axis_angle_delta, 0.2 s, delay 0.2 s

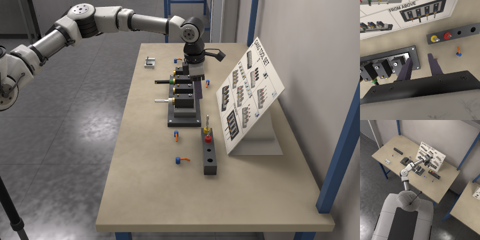R 858 -76 1032, 11 -5 -99, -42 -91 0, 40. Base. Camera 375 -948 1610, 35 74 -57, 90 -43 0

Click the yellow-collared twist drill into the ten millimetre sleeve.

position: 0.4 -6.1 -2.6; rotation: 0.42 0.91 0.00 14.7
